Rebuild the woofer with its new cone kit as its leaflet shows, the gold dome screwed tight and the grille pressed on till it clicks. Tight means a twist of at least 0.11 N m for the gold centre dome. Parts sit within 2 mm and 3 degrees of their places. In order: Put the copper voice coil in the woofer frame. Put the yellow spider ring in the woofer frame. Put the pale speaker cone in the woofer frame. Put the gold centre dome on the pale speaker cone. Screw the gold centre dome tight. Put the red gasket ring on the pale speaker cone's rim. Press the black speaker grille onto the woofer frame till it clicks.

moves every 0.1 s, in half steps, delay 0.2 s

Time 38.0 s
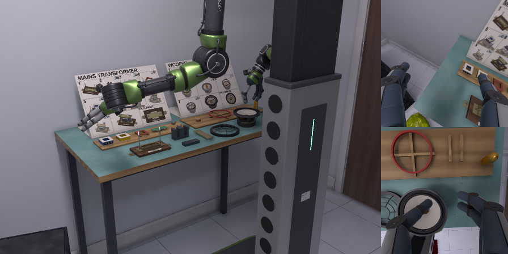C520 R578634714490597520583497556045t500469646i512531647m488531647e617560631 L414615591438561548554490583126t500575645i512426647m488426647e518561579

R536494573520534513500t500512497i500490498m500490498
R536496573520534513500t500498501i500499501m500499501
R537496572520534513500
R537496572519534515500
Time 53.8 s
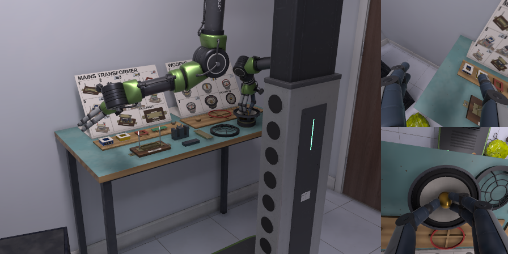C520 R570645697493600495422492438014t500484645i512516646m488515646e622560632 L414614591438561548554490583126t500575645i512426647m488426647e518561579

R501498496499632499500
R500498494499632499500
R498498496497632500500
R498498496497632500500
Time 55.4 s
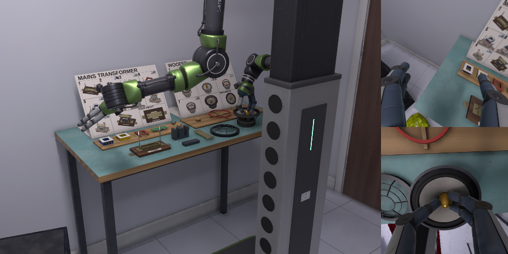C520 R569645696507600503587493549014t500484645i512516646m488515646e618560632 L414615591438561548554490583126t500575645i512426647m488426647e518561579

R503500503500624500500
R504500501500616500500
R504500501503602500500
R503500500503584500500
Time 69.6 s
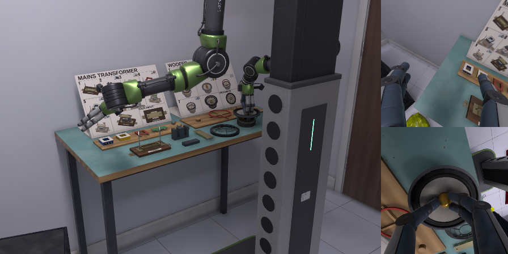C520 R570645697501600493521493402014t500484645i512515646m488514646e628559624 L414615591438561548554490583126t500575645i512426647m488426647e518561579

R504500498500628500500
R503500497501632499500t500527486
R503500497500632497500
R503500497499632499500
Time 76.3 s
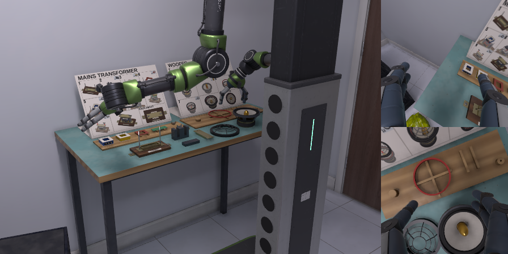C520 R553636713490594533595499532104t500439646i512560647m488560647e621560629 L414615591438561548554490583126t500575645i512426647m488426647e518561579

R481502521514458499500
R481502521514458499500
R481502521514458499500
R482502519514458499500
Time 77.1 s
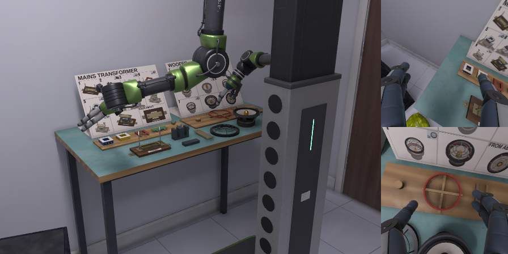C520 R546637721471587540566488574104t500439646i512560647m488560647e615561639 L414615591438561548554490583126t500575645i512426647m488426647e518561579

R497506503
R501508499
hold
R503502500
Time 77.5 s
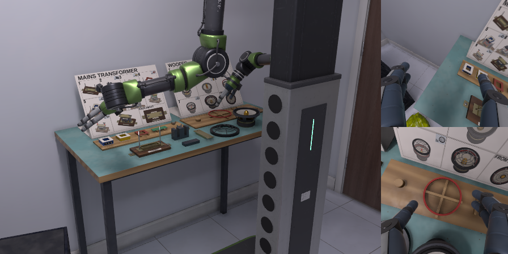C520 R544638723467586540558485580104t500439646i512560647m488560647e613561643 L414615591438561548554490583126t500575645i512426647m488426647e518561579

hold
hold
hold
R497504503496498496500
R493508507488498489500
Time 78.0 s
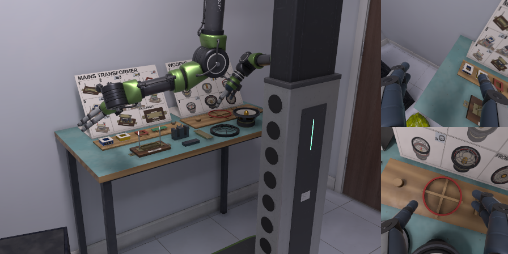C520 R544639723467586540558485580104t500439646i512560647m488560647e612561643 L414615591438561548554490583126t500575645i512426647m488426647e518561579

R488516513481500482500
R487522518473500476500
R485526519469500475500
R487526518468500473500
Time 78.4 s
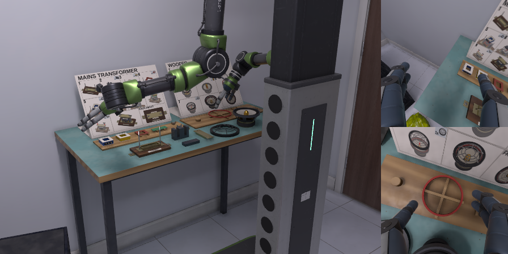C520 R543641724473591532557488582104t500439646i512560647m488560647e610560648 L414615591438561548554490583126t500575645i512426647m488426647e518561579

R488528513468500473500
R492530512469498472500
R495528509472498474500
R497526506478500480500
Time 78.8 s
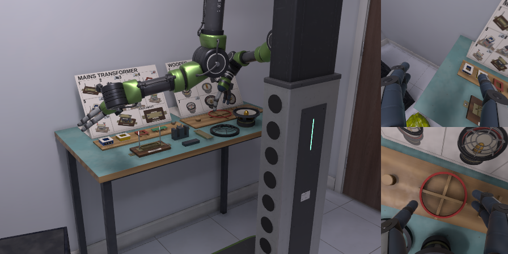C520 R541647727489598513555495583104t500439646i512560647m488560647e599556665 L414615591438561548554490583126t500575645i512426647m488426647e518561579

R499528501487500488500
R501528499
R503520497
hold
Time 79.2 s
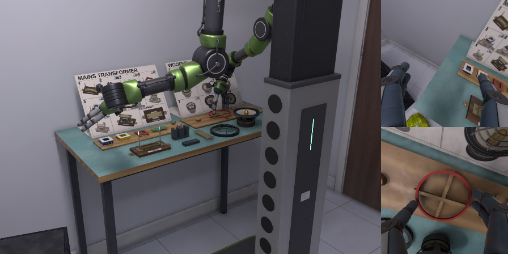C520 R540652728500600501554499584104t500439646i512560647m488560647e588546682 L414615591438561548554490583126t500575645i512426647m488426647e518561579

R503502497500500500500
hold
hold
hold
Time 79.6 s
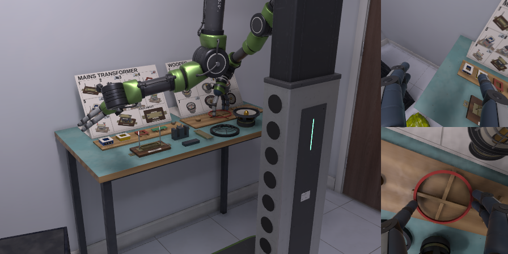C520 R540654728500600500554500584105t500438645i512561647m488561647e585542687 L414615591438561548554490583126t500575645i512426647m488426647e518561579

hold
Rt500504500
Rt500512500
Rt500512500
Rt500501501i500498501m500497501
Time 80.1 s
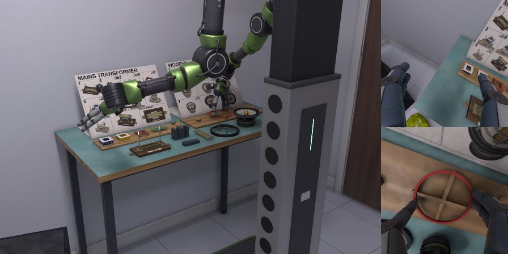C520 R540654728500600500554500584104t500440645i512561647m488561647e584542687 L414615591438561548554490583126t500575645i512426647m488426647e518561579

Rt500502501i500495501m500494501
hold
Rt500504501i500494501m500493501
hold
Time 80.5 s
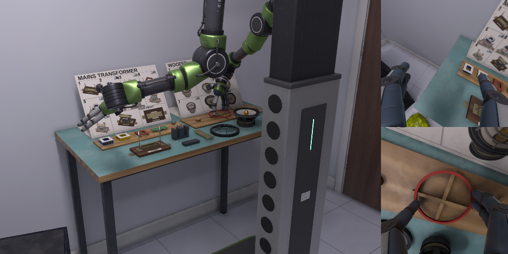C520 R540654728500600500554500584100t500444646i512560647m488560647e584542687 L414615591438561548554490583126t500575645i512426647m488426647e518561579

Rt500506501i500493501m500493501
hold
Rt500508501i500493501m500493501
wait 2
R504502498
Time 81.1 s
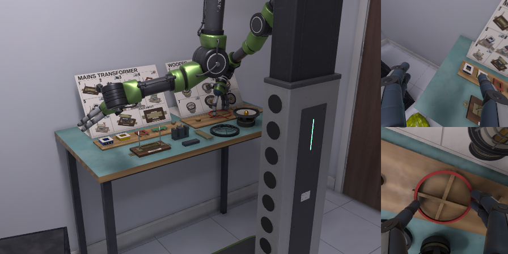C520 R540654728500600500554500584096t500444646i512558647m488557647e584542687 L414615591438561548554490583126t500575645i512426647m488426647e518561579

R506500497
hold
hold
R504500496500500500500
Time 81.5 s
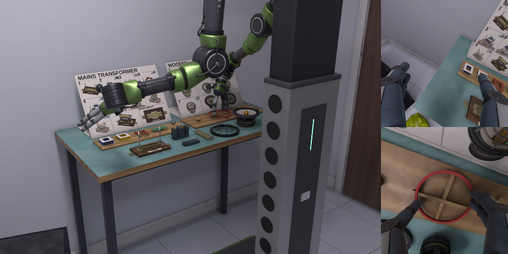C520 R540654728500600501554499584094t500445646i512556648m488556647e585542687 L414615591438561548554490583126t500575645i512426647m488426647e518561579

hold
hold
R504500498
hold
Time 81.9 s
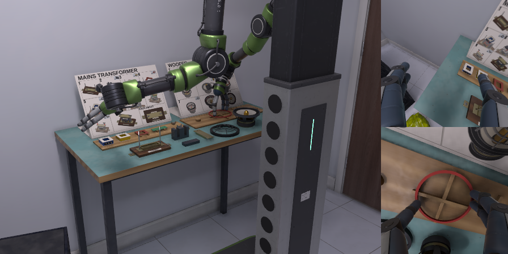C520 R540654728500600501554499584094t500446646i512556648m488557647e585543685 L414615591438561548554490583126t500575645i512426647m488426647e518561579

hold
R503482497
R504462496
R515436487
R528422472
R547424451
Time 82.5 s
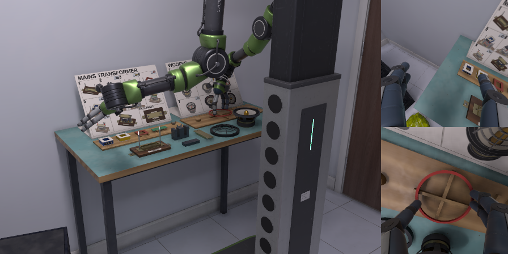C520 R540651728500600500554499584094t500446646i512556648m488557647e588546682 L414615591438561548554490583126t500575645i512426647m488426647e518561579

R562434435
R576454423
R581470417
R585486412
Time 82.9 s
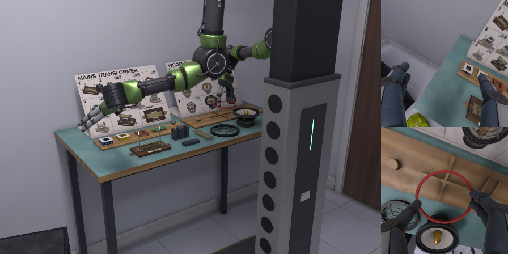C520 R547638721500600501554499584094t500446646i512556648m488557647e599556665 L414614591438561548554490583126t500575645i512426647m488426647e518561579

R585494412
R577502421
R564506436
R541508458
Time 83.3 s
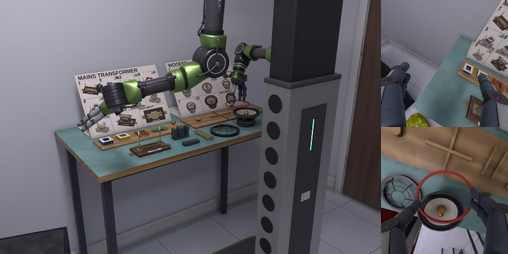C520 R561634705500600501554499584094t500446646i512556648m488557647e611560646 L414615591438561548554490583126t500575645i512426647m488426647e518561579

R522510479
R507508493
R501506499
R500504500
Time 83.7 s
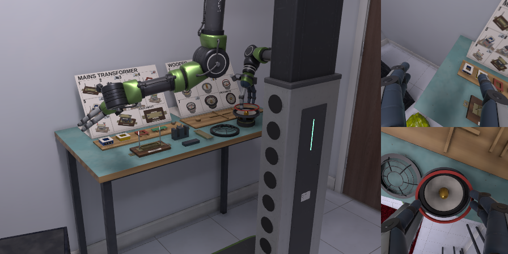C520 R569636697500600501554499584094t500446646i512556648m488557647e616561636 L414614591438561548554490583126t500575645i512426647m488426647e518561579

hold
hold
hold
R501510499500500503500
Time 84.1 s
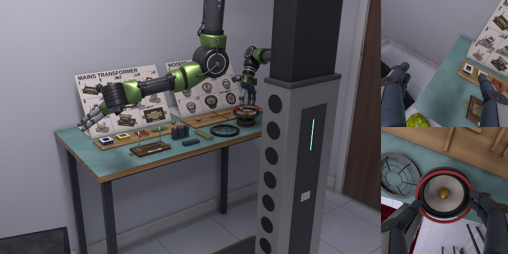C520 R569637697500600500554499584094t500446646i512556648m488557647e616561636 L414615591438561548554490583126t500575645i512426647m488426647e518561579

R501520499503500506500
R500524500
R501520499
R501512499
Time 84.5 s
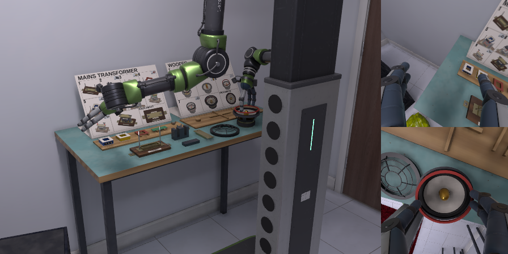C520 R569638697499600501554500584094t500446646i512556648m488557647e616561636 L414615591438561548554490583126t500575645i512426647m488426647e518561579

hold
hold
hold
Rt500505500i500496500
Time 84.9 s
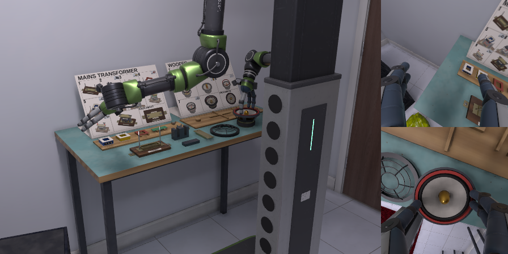C520 R569641696498600502554499584094t500446646i512556648m488557647e616561636 L414615591438561548554490583126t500575645i512426647m488426647e518561579

Rt500501500i500498500m500497500
Rt500497499i500501499m500500499
Rt500495499i500502499m500502499
hold
hold
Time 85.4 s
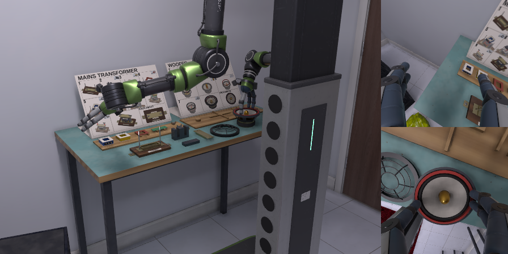C520 R569641696498600502554499584095t500444646i512556647m488556647e616561636 L414615591438561548554490583126t500575645i512426647m488426647e518561579

Rt500499500
hold
R495490493502500504500t500494500i500506500m500506500
R488476481505498513500
R470466459511494521500
R450466433516492530500
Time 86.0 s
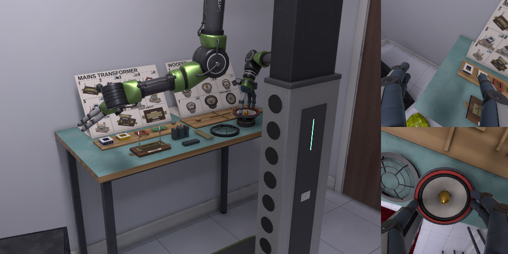C520 R569641696498600502554500584103t500439645i512559647m488559646e616561636 L414615591438561548554490583126t500575645i512426647m488426647e518561579

R434474415519490536500
R426482406520490540500
R428488410519492539500
R437494421516492533500
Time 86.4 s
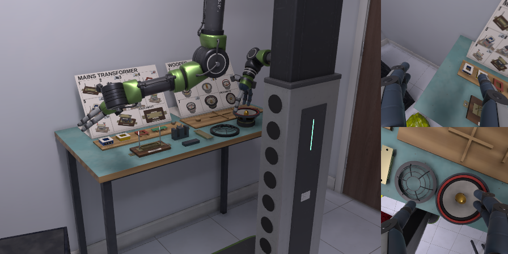C520 R560635687482598510551501586112t500435645i512563647m488564646e623559625 L414615591438561548554490583126t500575645i512426647m488426647e518561579

R456500444511494526500
R477504469
R491508489
hold
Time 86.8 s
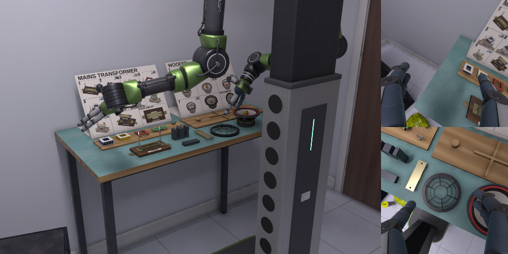C520 R548634672462591519546501589112t500435645i512563647m488564646e634557619 L414615591438561548554490583126t500575645i512426647m488426647e518561579

R500506500
hold
hold
R503500500
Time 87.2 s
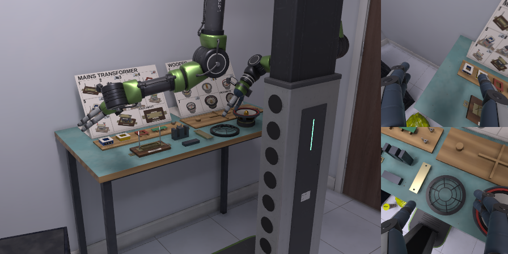C520 R546635671459589519545501589112t500435645i512563647m488564646e635556619 L414615591438561548554490583126t500575645i512426647m488426647e518561579

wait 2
R496508502497500492500
R489520506494500483500
R481534509489500474500
R478546512483500465500
